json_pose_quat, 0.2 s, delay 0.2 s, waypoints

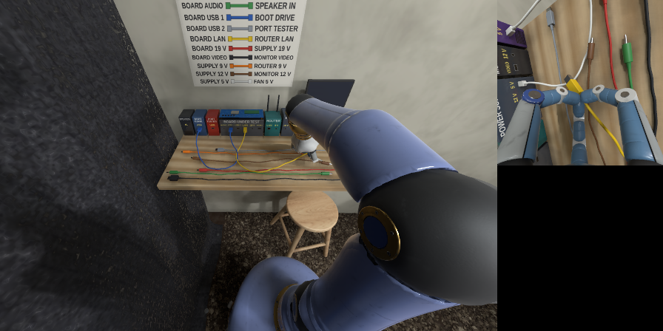R 501 -72 46, 38 -38 -84, -58 61 -54, 2, tips 0 -9 131, 9 4 132, -7 2 133. Base. Head 0 44. Camera 22 151 440, 72 0 -69, 0 -100 0
{"arm": {"position": [0.501, -0.072, 0.046], "rotation": [0.110, -0.360, 0.890, -0.258], "gripper": 0.002, "thumb": [0.000, -0.009, 0.131], "index": [0.009, 0.004, 0.132], "middle": [-0.007, 0.002, 0.133]}, "base": [0.000, 0.000, 0.000], "head": [-0.001, 0.767]}

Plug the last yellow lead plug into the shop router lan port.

{"arm": {"position": [0.539, -0.020, 0.079], "rotation": [0.178, -0.529, 0.796, -0.232], "gripper": 0.000, "thumb": [0.000, -0.001, 0.126], "index": [-0.006, -0.003, 0.121], "middle": [0.009, -0.005, 0.120]}, "head": [-0.007, 0.767]}
